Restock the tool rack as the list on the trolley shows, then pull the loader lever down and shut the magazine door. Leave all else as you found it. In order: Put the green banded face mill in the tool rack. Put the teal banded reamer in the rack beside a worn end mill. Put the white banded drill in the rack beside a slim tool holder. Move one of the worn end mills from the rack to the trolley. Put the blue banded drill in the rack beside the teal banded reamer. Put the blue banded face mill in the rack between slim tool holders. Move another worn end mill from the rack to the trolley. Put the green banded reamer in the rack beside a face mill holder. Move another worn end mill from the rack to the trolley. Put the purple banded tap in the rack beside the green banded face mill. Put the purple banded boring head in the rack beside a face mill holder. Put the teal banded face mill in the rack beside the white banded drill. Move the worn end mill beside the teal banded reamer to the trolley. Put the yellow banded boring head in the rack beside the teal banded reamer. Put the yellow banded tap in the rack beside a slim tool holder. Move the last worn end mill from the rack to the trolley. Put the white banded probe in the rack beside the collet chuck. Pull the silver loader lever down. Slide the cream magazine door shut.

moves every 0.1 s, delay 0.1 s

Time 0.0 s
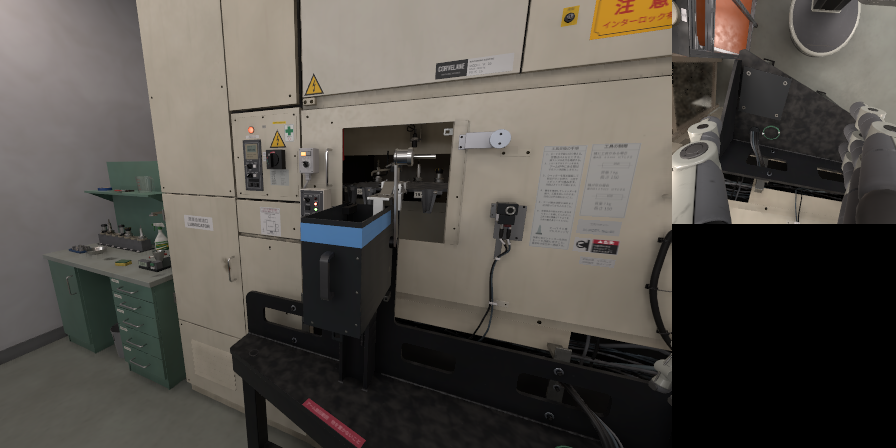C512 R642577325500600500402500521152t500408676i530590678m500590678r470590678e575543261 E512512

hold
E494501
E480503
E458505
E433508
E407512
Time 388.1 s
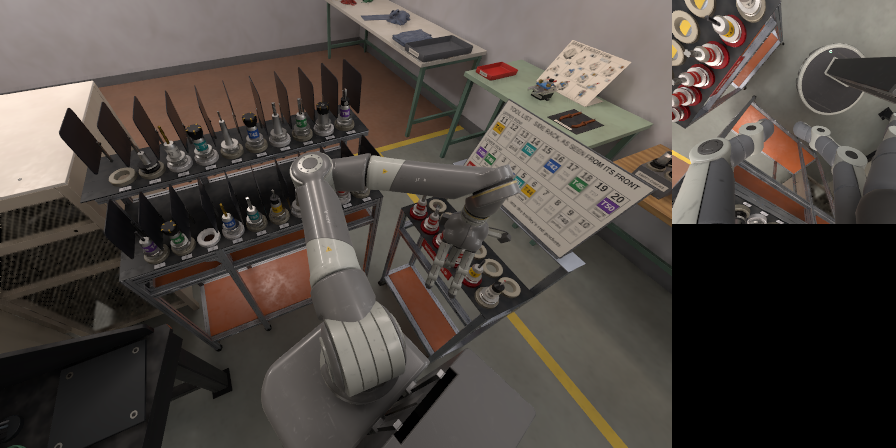C552 R583672355500600500457500410024t500475676i530625657m500522678r470625657e491614373 E460552

R498500501 B545502565
B543502564
B539502559
B532501548
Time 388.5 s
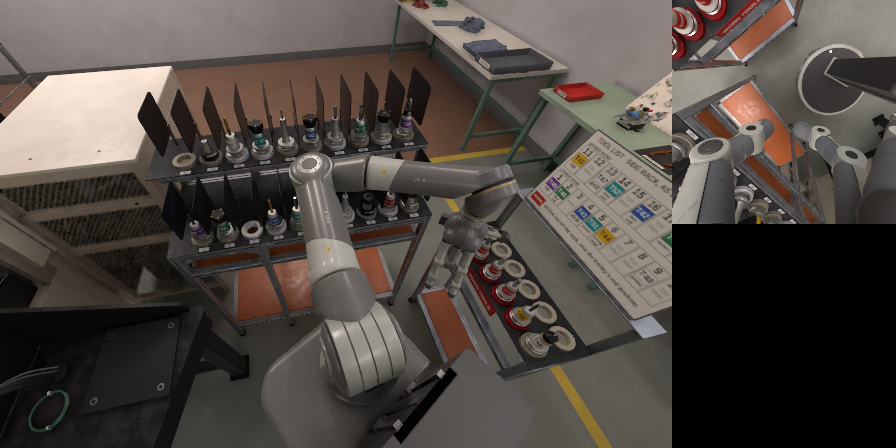C552 R583672355500600500457500410024t500475676i530625657m500522678r470625657e491614373 E460552

B522501533
R502500498 B511500518
R503500497 B507500501
B514500484
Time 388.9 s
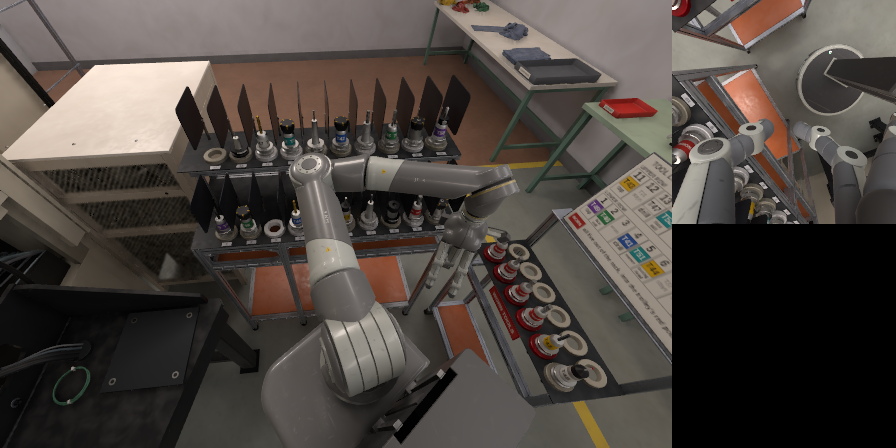C552 R583672355500600500456500410024t500475676i530625657m500522678r470625657e487614373 E460552

B527500467
R498500503 B539499450
B547497438
B552497432
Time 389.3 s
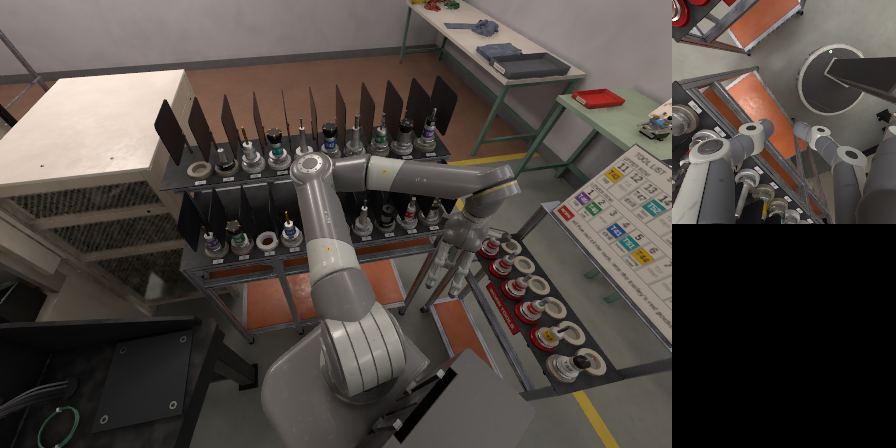C552 R583671355500600500457500410024t500475676i530625657m500522678r470625657e487614371 E460552

R502500499 B552497434
R500500500 B547497439
B539498448
R501500499 B529499464
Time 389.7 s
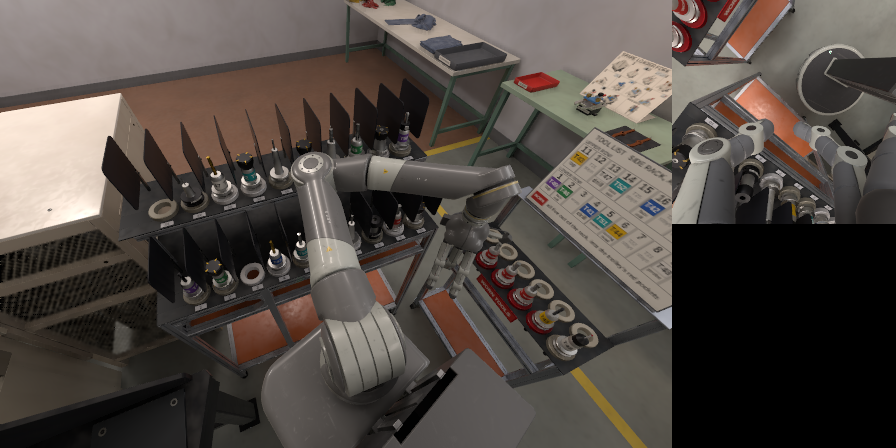C552 R584672354500600500457500410024t500475676i530625657m500522678r470625657e488614371 E460552

B516499480
hold
hold
R500500499
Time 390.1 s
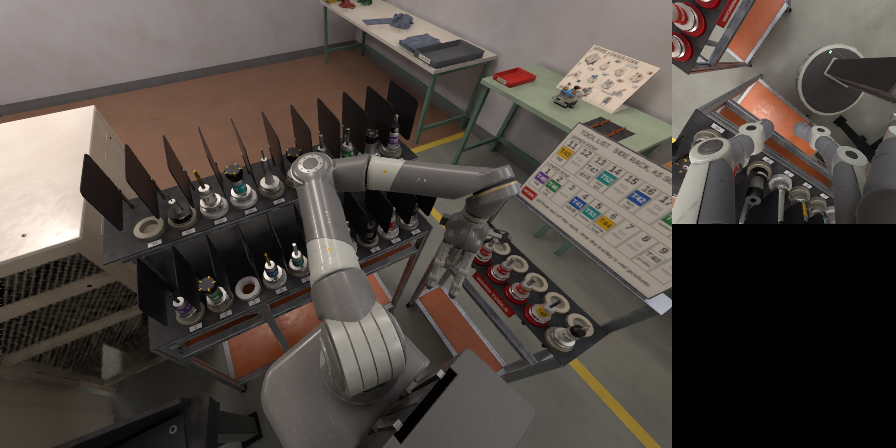C552 R583672355500600500456500410024t500475676i530625657m500522678r470625657e487614374 E460552

R499500501
hold
hold
hold
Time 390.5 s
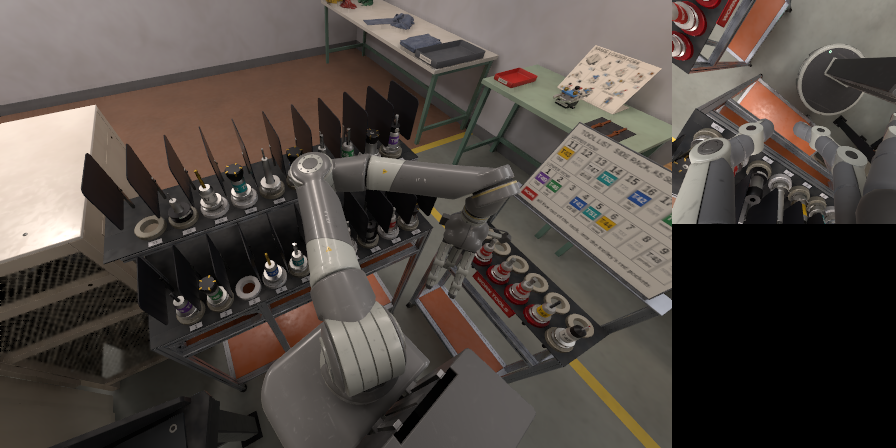C552 R583672355500600500457500410024t500475676i530625657m500522678r470625657e487614374 E460552

hold
R501500500
R508502498500501500500
R517505497500502500500
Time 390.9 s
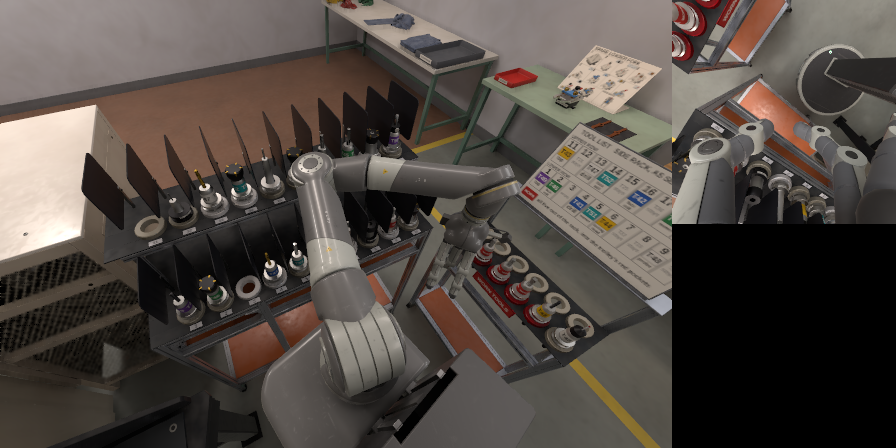C552 R584672355500600500456500410024t500475676i530625657m500522678r470625657e488614374 E460552

R530509495500504500500
R542513493500506500500
R552515491500508500500e555507505
R558517490500508500500e558510503
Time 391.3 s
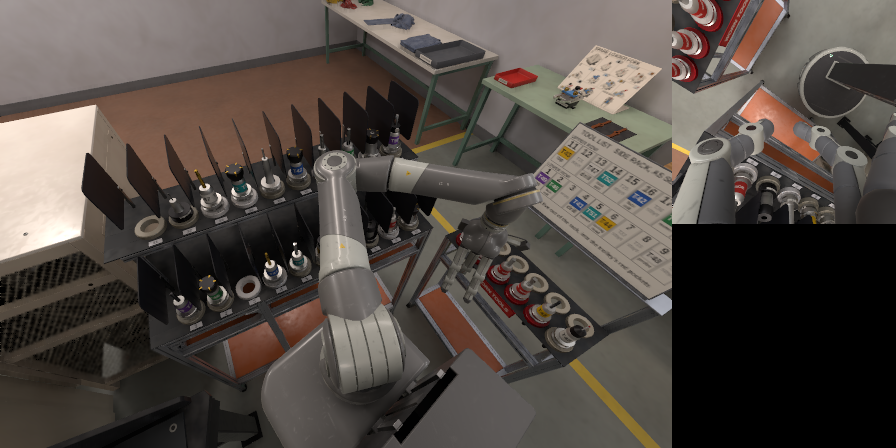C552 R599676352499600500450500413024t500475676i530625657m500522678r470625657e501614376 E460552

R560517489500508499500e560509498
R560518490501509499500e558509494
R559519489500509499500
R560517490500508498500
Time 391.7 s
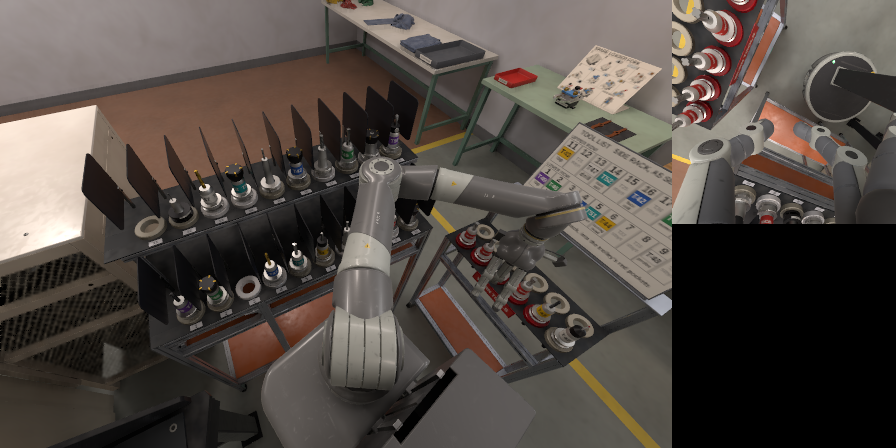C552 R625684348498600500439499421024t500475676i530625657m500522678r470625657e528618375 E460552

R561517490501508498500
R560517490501509498500
R558517490500509498500e552511475
R555517490500508498500
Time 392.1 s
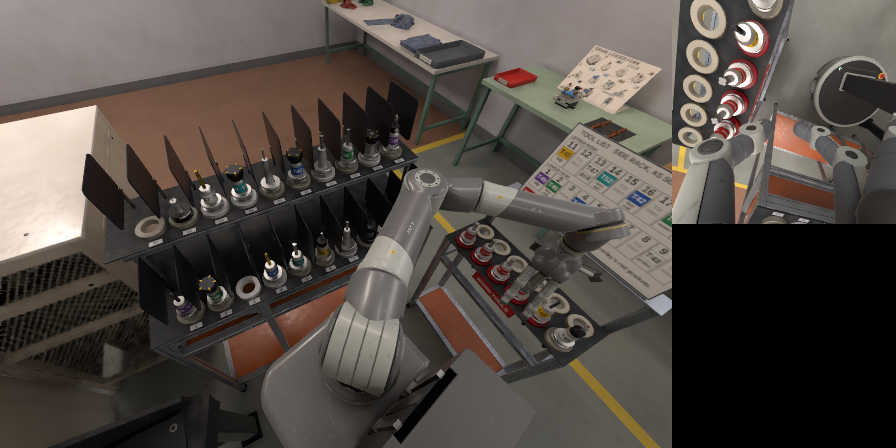C552 R651692343499600500430499429024t500475676i530625657m500522678r470625657e553620367 E460552

R551515491500507498500
R548513492501507498500
R544512493501506499500
R539511494501505499500
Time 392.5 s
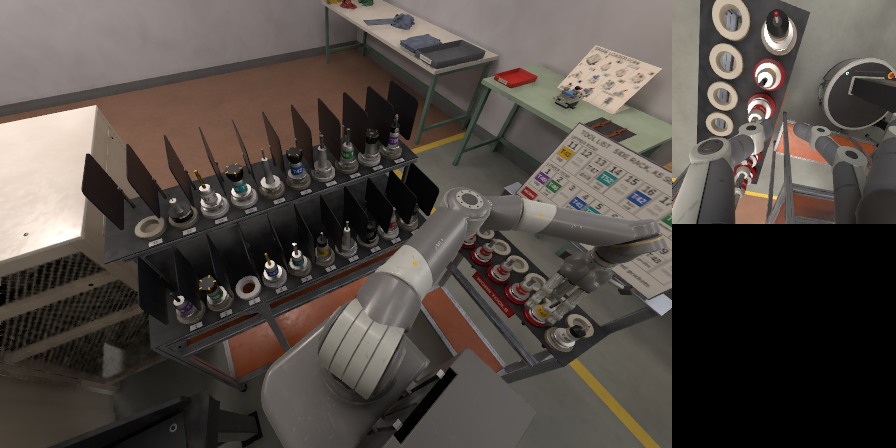C552 R673699339499600499422499437024t500475676i530625657m500522678r470625657e574624354 E460552

R530509495500504498500
R520506497500503498500
R510502500
hold
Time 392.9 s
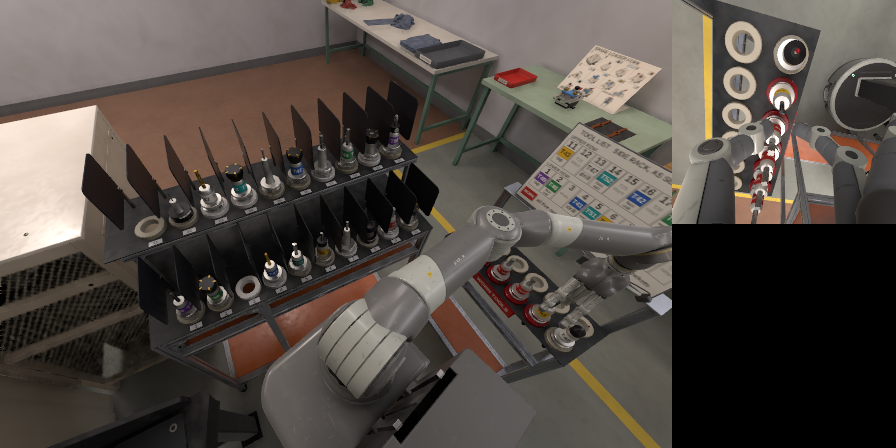C552 R685702337499600499419499441024t500475676i530625657m500522678r470625657e586625340 E460552

hold
hold
R500509500
R500521500
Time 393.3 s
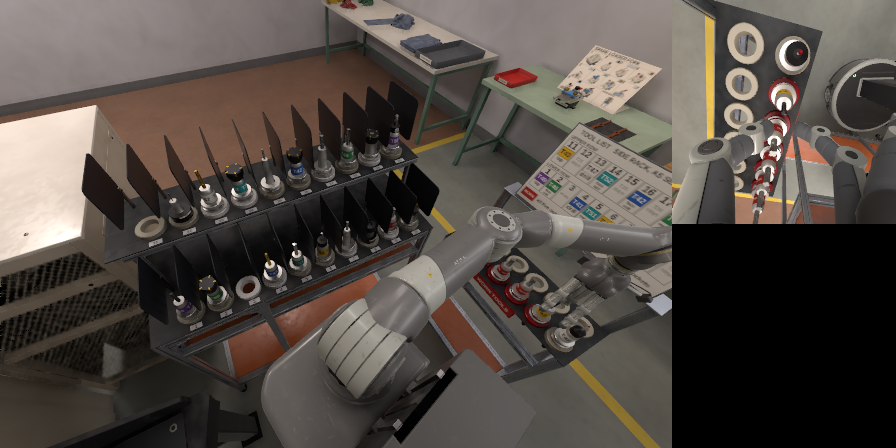C552 R685702337500600500419500441024t500475676i530625657m500522678r470625657e587625340 E460552

R500534500501500500500
R500541500e500525494
R500536500e500523494
R500525500e500517495
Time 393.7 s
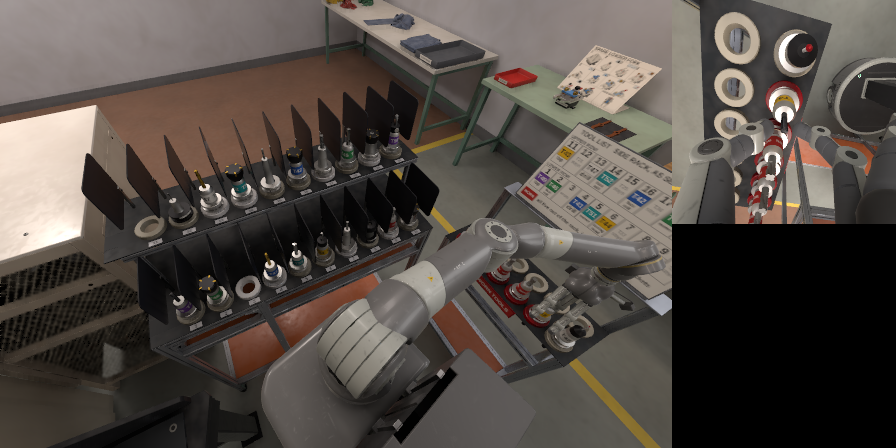C552 R685718337499600500419500441024t500475676i530625657m500522678r470625657e587633338 E460552

R500512500e499506498
Re499503500
hold
Rt500504500m500496500
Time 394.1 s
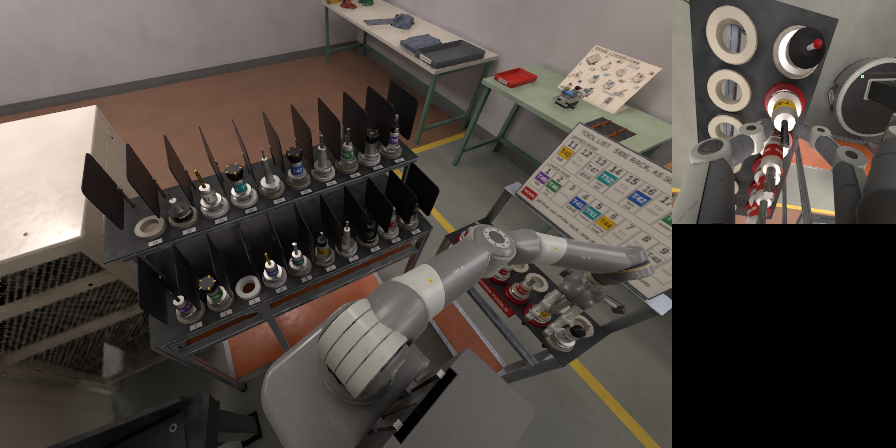C552 R685722337500600500419500441024t500475676i530625657m500522678r470625657e588637336 E460552

Rt500505500
Rt500505500m500495500
Rt500505500m500495500
Rt500505500m500495500
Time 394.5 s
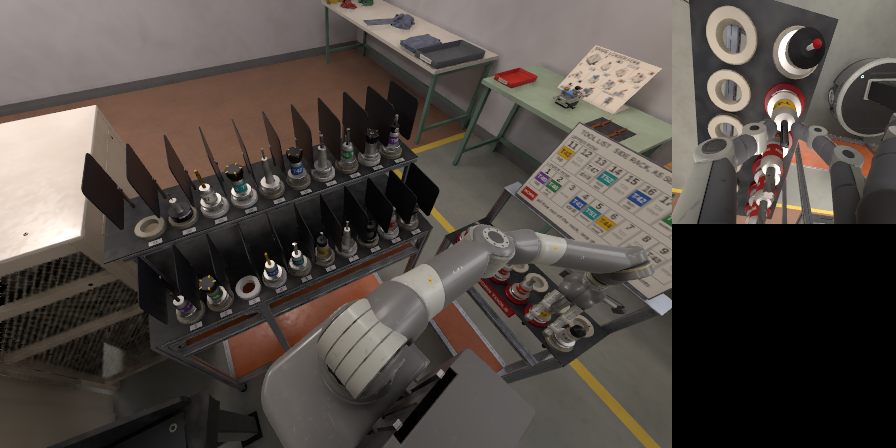C552 R685722337500600500419500441015t500479676i530625657m500518678r470625657e588637336 E460552

Rt500505500m500495500
Rt500505500m500495500
Rt500505500m500501500
Rt500504498m500493497r500499501
Rt500513494i500496503m500478490r500495505
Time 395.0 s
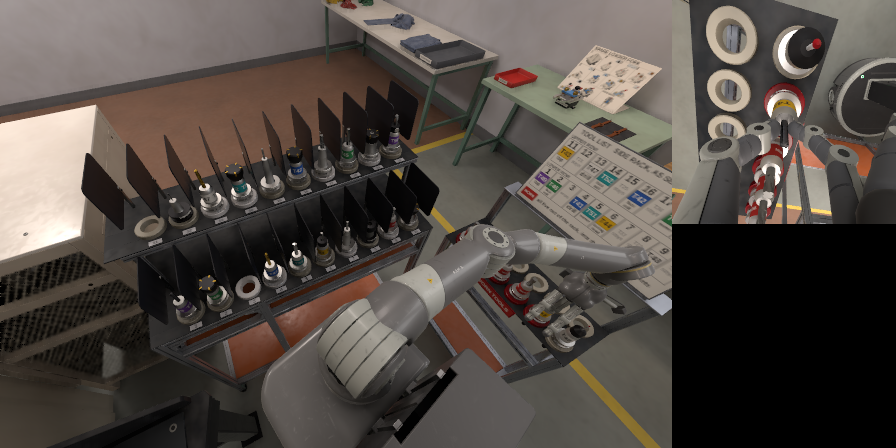C552 R685722337500600500419500441007t500484676i530625657m500515679r470625657e588637337 E460552

Rt500521488i500493506m500464480r500493506
Rt500524487i500493506m500462477r500493506
Ri500492506m500462478r500492506
Ri500492506r500492506
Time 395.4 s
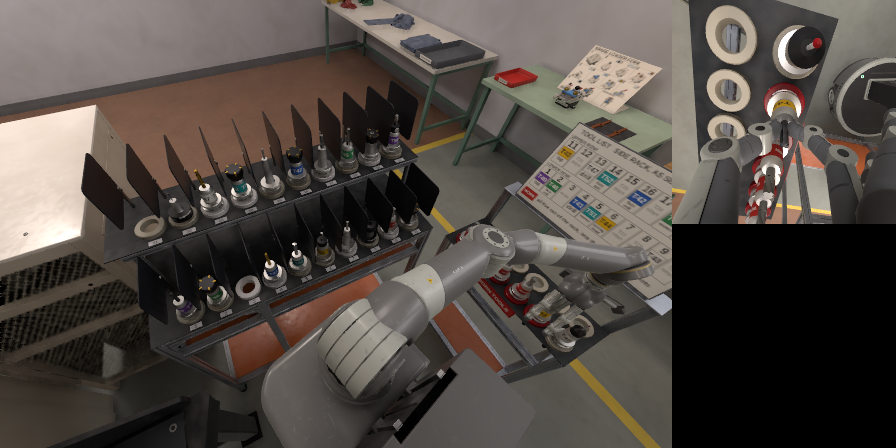C552 R685722337500600500419500441003t500486675i530619662m500513677r470619662e588637336 E460552

Ri500492506r500492506
Ri500492505r500492505
Ri500492505r500492505
Ri500493504r500493504
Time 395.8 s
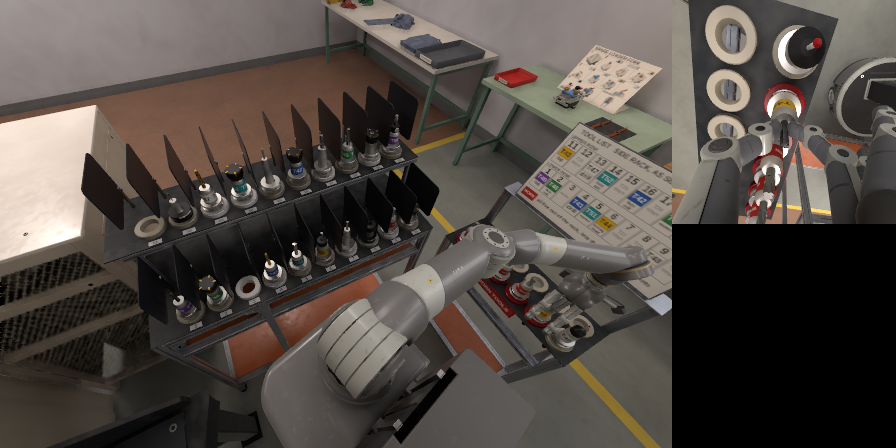C552 R685722337500600500419500441003t500486675i530610669m500513677r470610669e588637336 E460552

Ri500493504r500493504
hold
Ri500495503r500495502
hold
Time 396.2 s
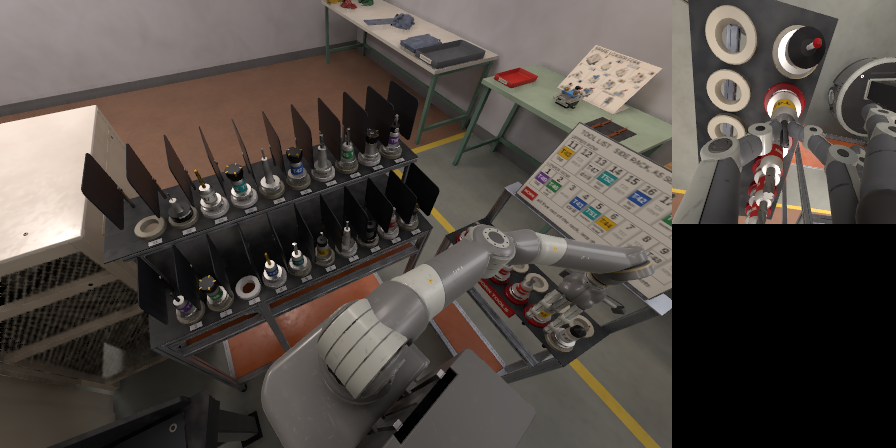C552 R685722337500600500419500441003t500486675i530601674m500513677r470601674e588637336 E460552

Ri500497501r500497501
Ri500499500r500496502
hold
Ri500498501
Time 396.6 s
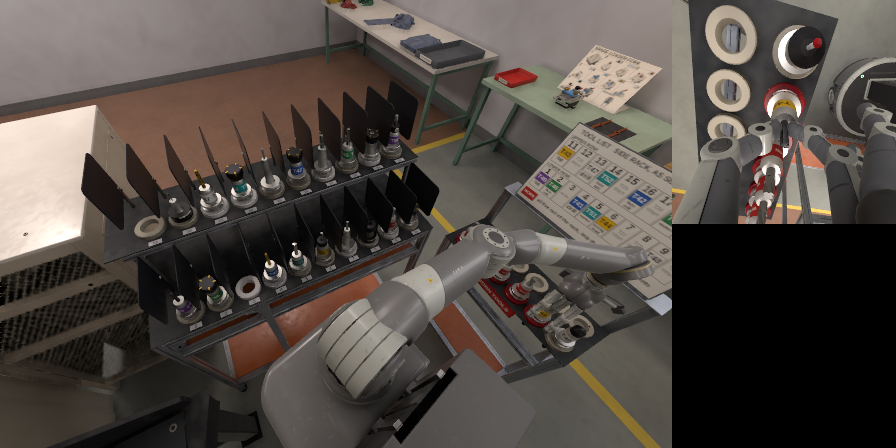C552 R685722337500600500419500441003t500486675i530598675m500513677r470596676e588637336 E460552

hold
hold
R500498500
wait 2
R500496500
R500493499
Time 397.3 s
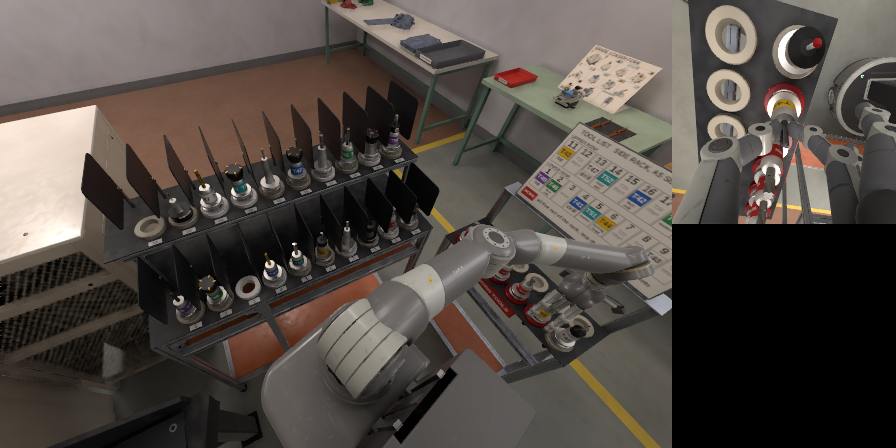C552 R685722337500600500419500441003t500486675i530596676m500513677r470594677e588637336 E460552

R500489499
R500483500
R500476500
R499467500
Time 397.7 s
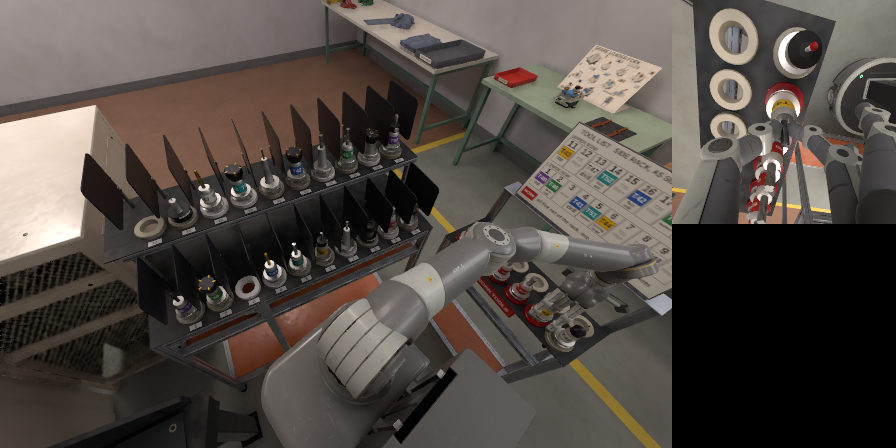C552 R685719337500600500419500441003t500486675i530596676m500512678r470594677e587636337 E460552

R499460500
R499458500
R499460499
R498463498
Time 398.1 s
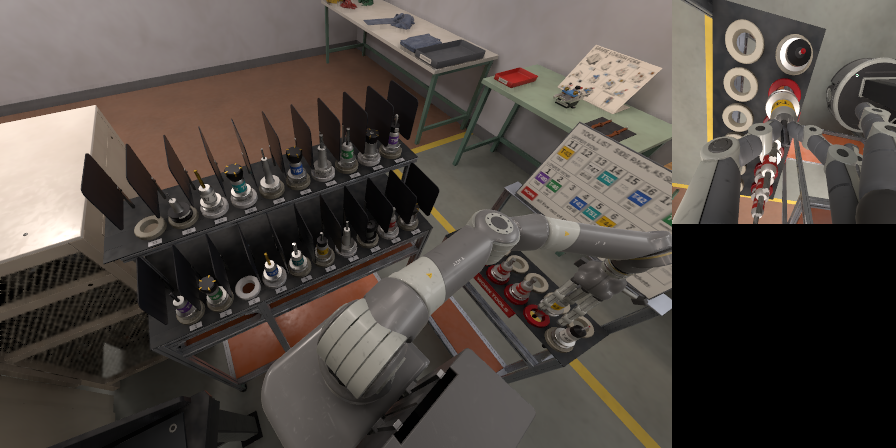C552 R685704337500600500419500441003t500486675i530596676m500512678r470594677e586628340 E460552

R494469497
R489475495500498500500
R481479493500496500500
R475479492500496500500
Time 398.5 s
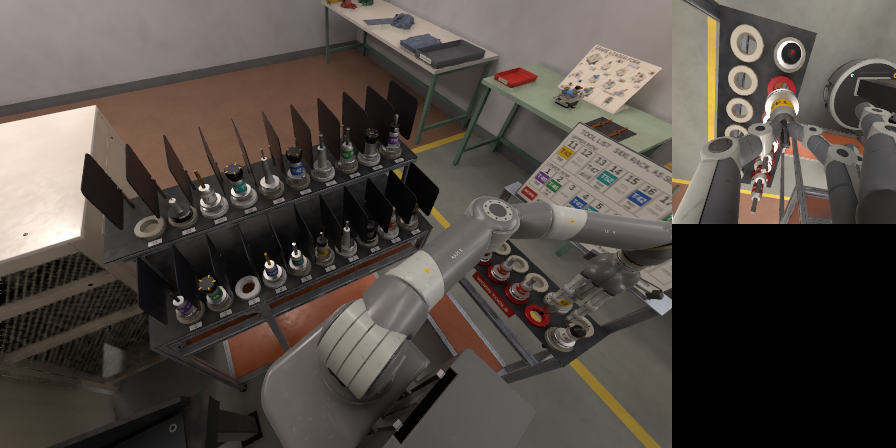C552 R682693336500600501420500440003t500486675i530596676m500512678r470594677e584621343 E460552

R468476493499495500500
R462473495499494500500e470491527
R457469498500494500500
R452466501500493501500
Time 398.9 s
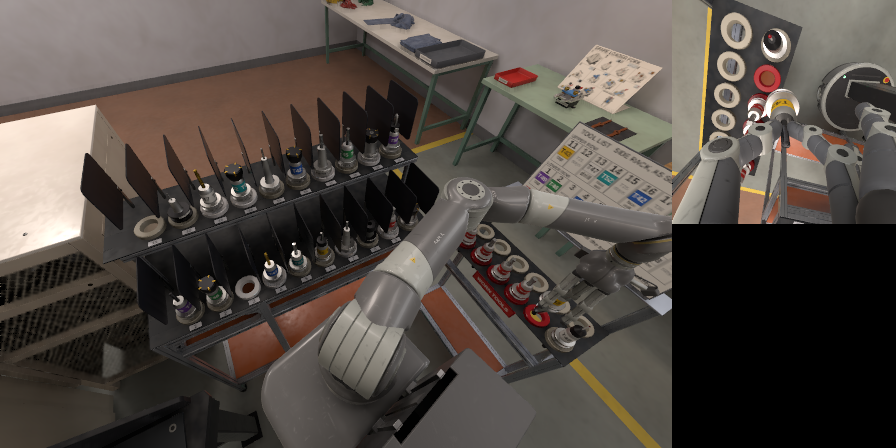C552 R667684333501600501425501434003t500486675i530596676m500512678r470594677e572616354 E460552

R449463505499493501500
R448464509499494501500
R447464511499494501500e454485521
R448464512499493501500
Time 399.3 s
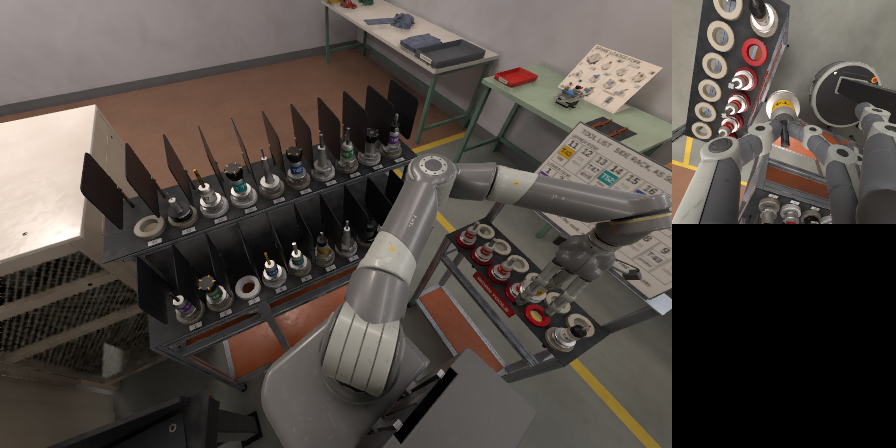C552 R645670336501600501432501427003t500486675i530596676m500512678r470594677e554609366 E460552

R448465513499493501500
R448465513500493501500
R447464513500492501500e452484508
R448464513499492501500e452485505
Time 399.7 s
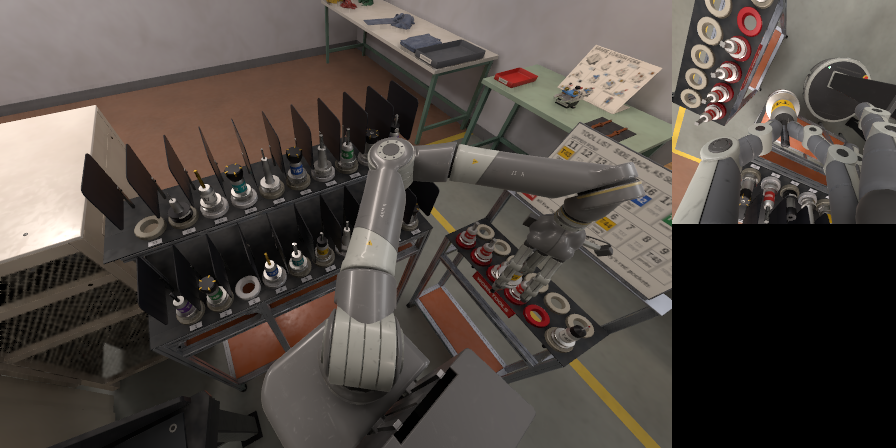C552 R623656342502600501440502420003t500486675i530596676m500512678r470594677e532603373 E460552

R448464514499493501500
R448464514500493502500
R448464513500493502500
R448464513499493501500e449485492
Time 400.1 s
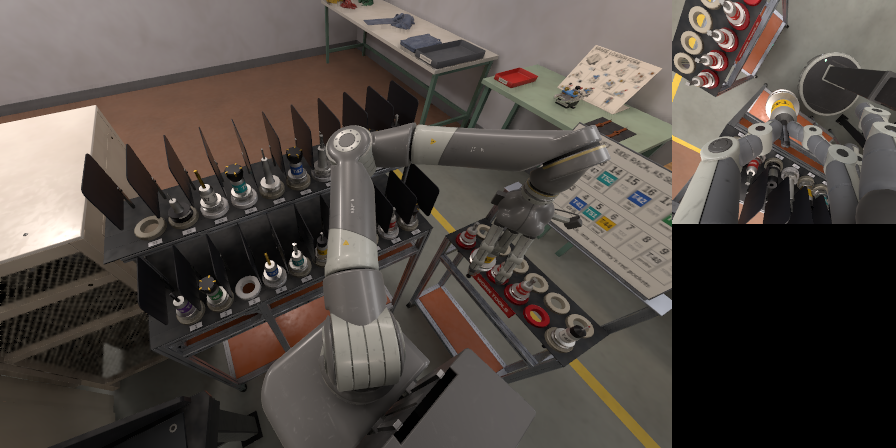C552 R600643348501600501450501414003t500486675i530596676m500512678r470594677e509597374 E460552

R448464513499492500500e449486488
R449464514500492501500e449483484
R449464514500493501500e451481480
R451465513499493501500e451480476
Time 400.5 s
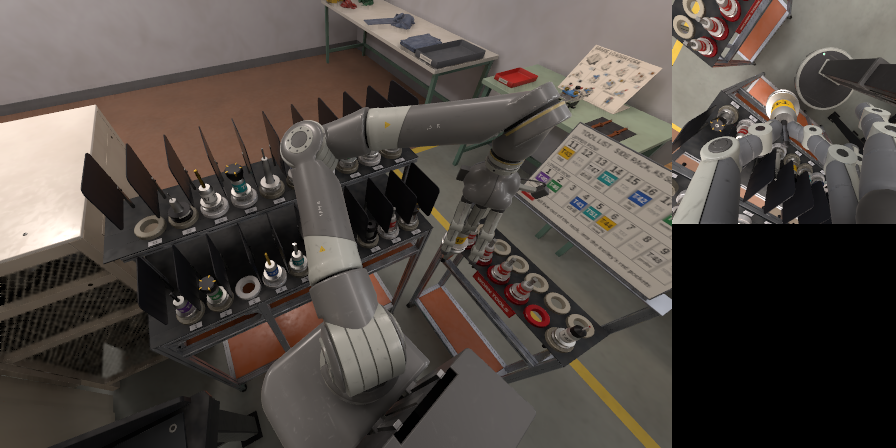C552 R577628354501600501459501409003t500486675i530596676m500512678r470594677e486591369 E460552

R453467512499493501500
R457470511500494501500
R464474509500496501500
R469477509500496500500
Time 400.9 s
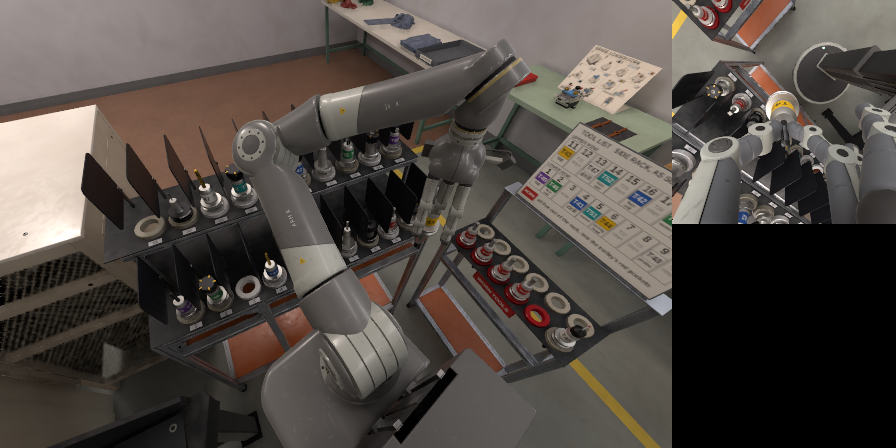C552 R557617359501600500468501405003t500486675i530596676m500512678r470594677e467583358 E460552

R474481508500497500500
R478484506500497500500
R484487504
R490490503500499501500
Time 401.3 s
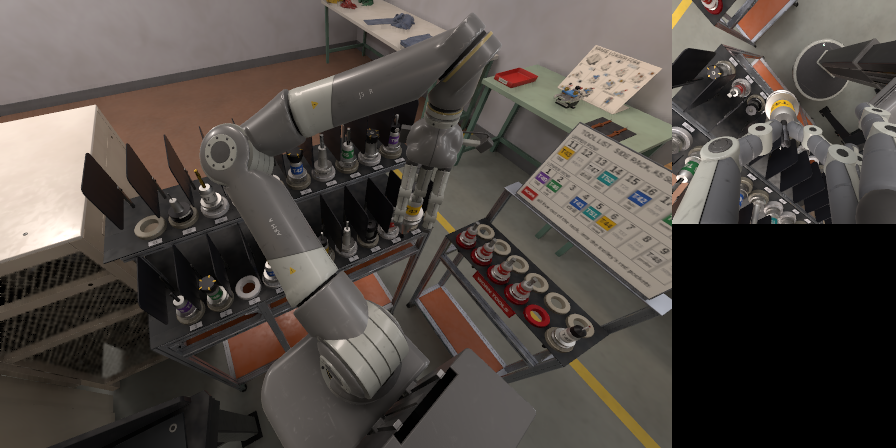C552 R546611362501600500472500404003t500486675i530596676m500512678r470594677e456579349 E460552

R495493502
hold
hold
R500496499
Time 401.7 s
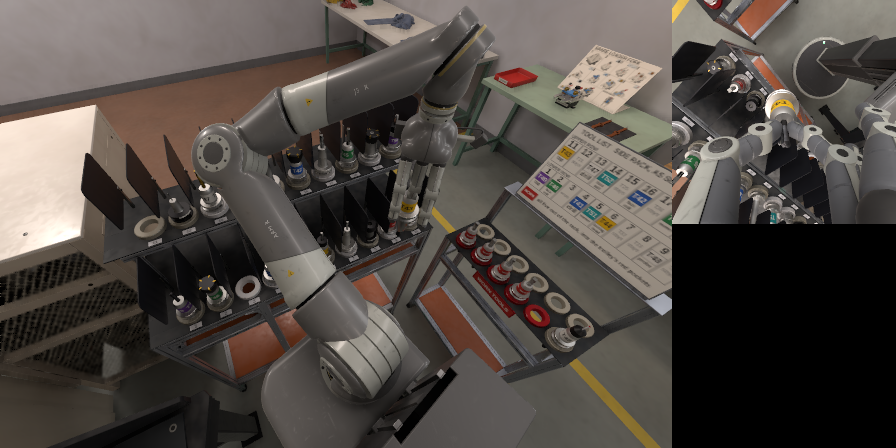C552 R544610363500600500473500404003t500486675i530596676m500512678r470594677e454577346 E460552

hold
hold
hold
R500497499
